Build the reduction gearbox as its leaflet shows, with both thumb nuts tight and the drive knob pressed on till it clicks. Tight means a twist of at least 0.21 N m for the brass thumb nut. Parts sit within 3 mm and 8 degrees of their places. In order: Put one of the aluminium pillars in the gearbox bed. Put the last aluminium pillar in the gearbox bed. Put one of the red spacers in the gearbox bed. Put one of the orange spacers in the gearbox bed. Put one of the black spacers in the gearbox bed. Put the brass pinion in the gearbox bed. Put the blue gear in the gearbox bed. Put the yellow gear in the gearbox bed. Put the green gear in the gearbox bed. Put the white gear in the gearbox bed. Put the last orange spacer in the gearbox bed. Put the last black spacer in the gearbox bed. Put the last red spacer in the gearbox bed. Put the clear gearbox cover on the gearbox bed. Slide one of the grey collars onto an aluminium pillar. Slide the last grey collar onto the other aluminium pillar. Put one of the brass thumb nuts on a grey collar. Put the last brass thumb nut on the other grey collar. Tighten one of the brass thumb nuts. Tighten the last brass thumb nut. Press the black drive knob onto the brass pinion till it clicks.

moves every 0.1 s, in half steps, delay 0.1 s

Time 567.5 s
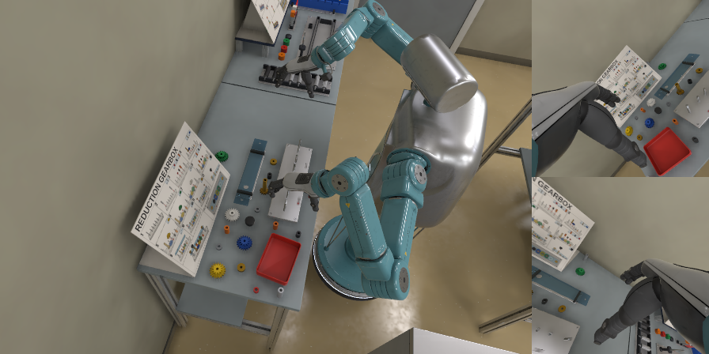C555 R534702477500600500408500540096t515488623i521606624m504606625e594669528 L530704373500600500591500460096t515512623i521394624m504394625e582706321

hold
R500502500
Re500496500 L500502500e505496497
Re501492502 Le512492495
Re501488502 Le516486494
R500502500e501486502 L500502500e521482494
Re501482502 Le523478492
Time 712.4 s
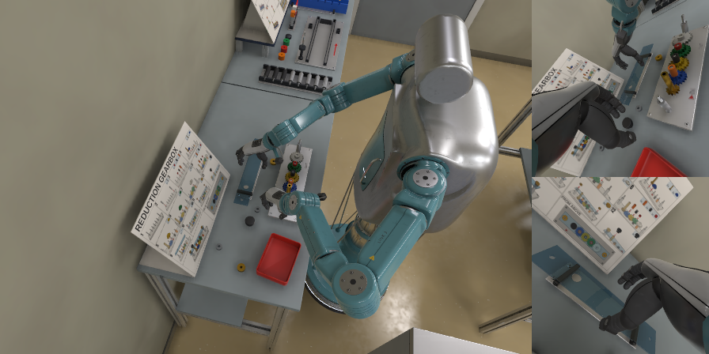C555 R501777453501600500402501522072t515503624i521590625m504590625e577731499 L521757394500600500567500426040t515481624i521425625m504426625e559690308

R500510500
hold
hold
R498510500500500502500t500506500i500495500m500495500
R498520500
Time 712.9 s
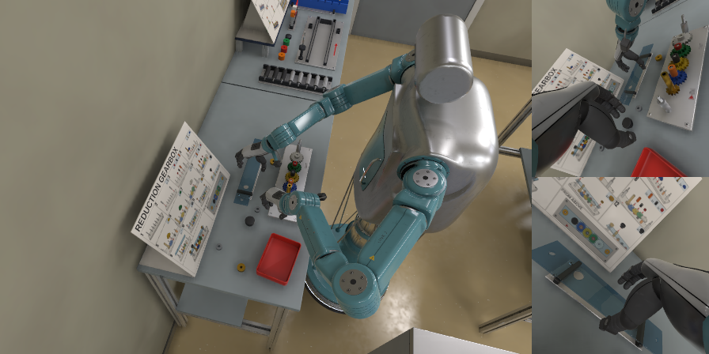C555 R500780453501600500402501522072t515503624i521590625m504590625e578732498 L521757394500600500567500426040t514481624i521425625m504426625e559690308

R498524500i500495500m500495500e502502500
R500520500t500505500i500495500m500495500
R500512500t500505500i500495500m500495500
R500506500i500495500m500495500
Rt500504500i500495500m500495500
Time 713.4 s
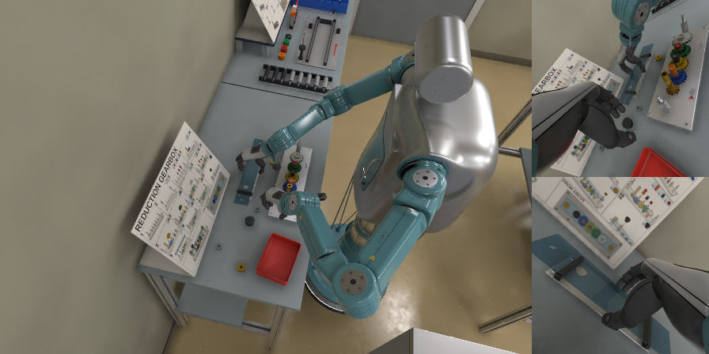C555 R500785453500600500402500522055t515512624i521582625m504582625e579732498 L521757394500600500567500426040t515481624i521425625m504426625e559690308

Rt500504500i500495500m500495500
Rt500499500i500499500m501500500
Rt500505500i500497500m500499500
Rt500512499i500494499m500497499
Rt501517498i500491499m500495499
R502484500
R506466499t501517498i500489499m500493499
R523442495
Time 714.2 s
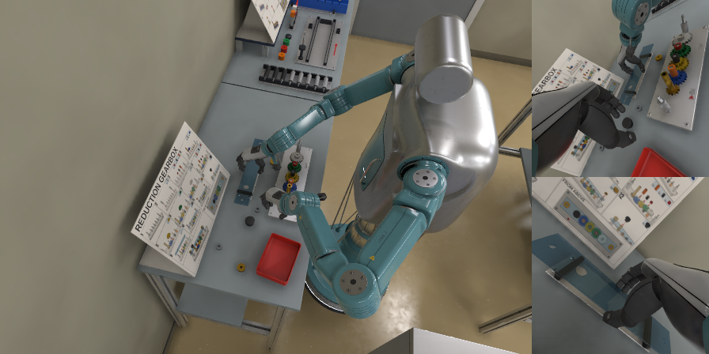C555 R500784453500600500402500522049t515515624i521579625m504579625e579732498 L521757394500600500567500426040t515481624i521425625m504426625e559690308

R547430490
R572438484e514506528
R590452480e521512522
R598460478e524518515
R600462478e522518507
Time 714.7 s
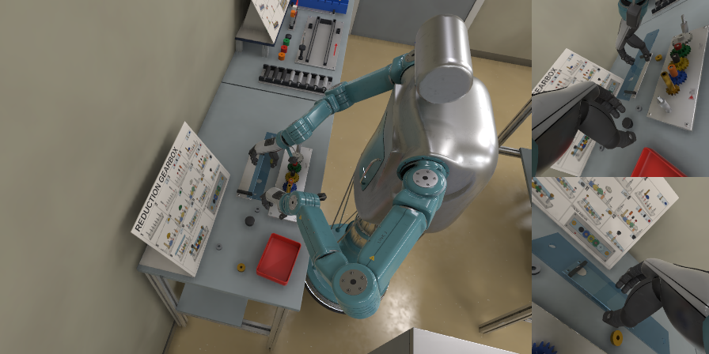C555 R514769450499600500402499522049t515514625i522578626m504579625e581733504 L521757394500600500567500426040t515481624i521425625m504426625e559690308

R600464478e518516500
R592468480e517514494
R564488486e515514495
R535510490e514512497
R514514497e508508498
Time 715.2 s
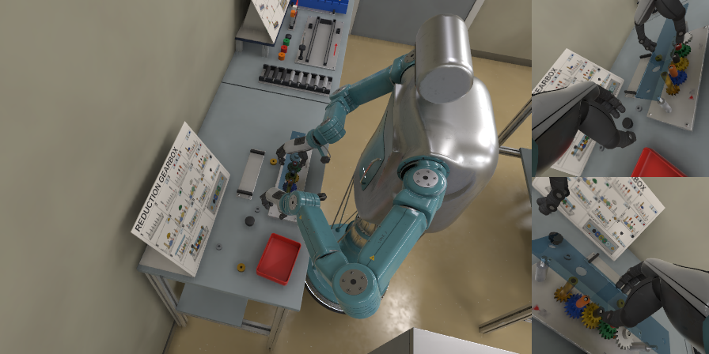C555 R537761445499600500402499522049t515514625i522578626m504578625e587738504 L521757394499600500567500426040t515481624i521425625m504426625e559690308

R504506499e502502500
hold
hold
R500502500
R498502500502500500500
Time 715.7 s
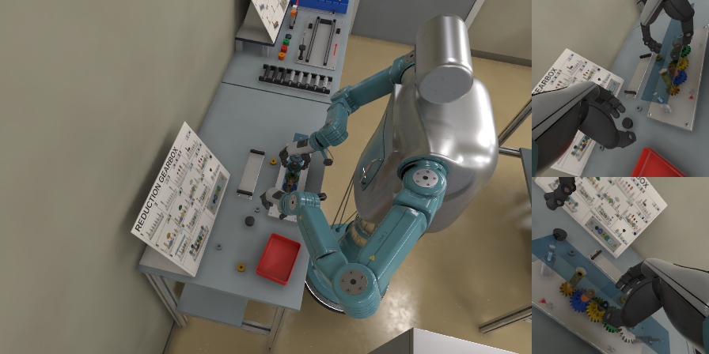C555 R539763444500600500402500522049t515514625i522578626m504578625e588738504 L521757394500600500567500426040t515481624i521425625m504426625e559690308

R498504502
R500504500
R500506500
R500508500
R500512500
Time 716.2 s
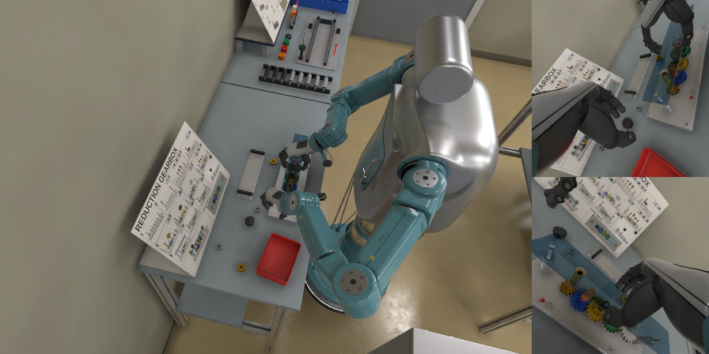C555 R539764445500600501402500522049t515514625i522578626m504578625e588739504 L521757394500600500567500426040t515481624i521425625m504426625e559690308

R500512500
hold
hold
hold
R500512500
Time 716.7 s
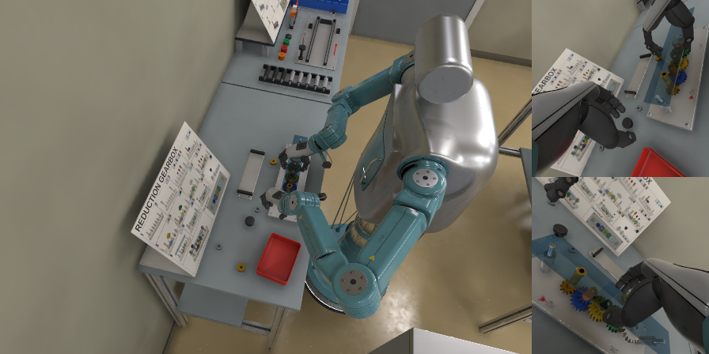C555 R539766445500600501402500522049t515514625i522578626m504578625e589739504 L521757394500600500567500426040t514481624i521425625m504426625e559690308

R502522500
R502524502
R500518500
R500512500
hold
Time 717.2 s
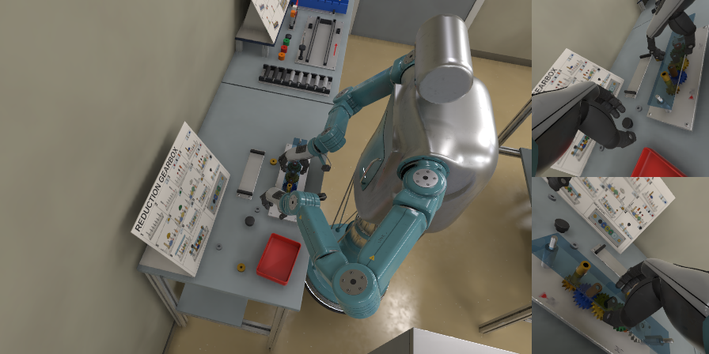C555 R539771445500600501402500522049t515514625i522578626m504578625e591740505 L521757394500600500567500426040t515481624i521425625m504426625e559690308

R500500500
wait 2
Lt501503500i500496501m501504498
Lt500513501i498485502m501517488
Lt500524501i496477501m502529468
Rt502517497i499490498 Lt500527499i495477499m502525458
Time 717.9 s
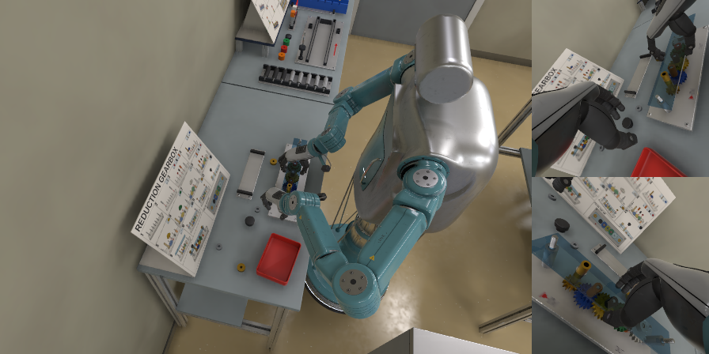C555 R539771445500600501402500522049t515514625i522578626m504578625e591740505 L521757394500600500567500426046t515488625i520416627m504437618e559690308

Lt501520497i496483496m502513463
hold
hold
Lm500500497
hold
hold
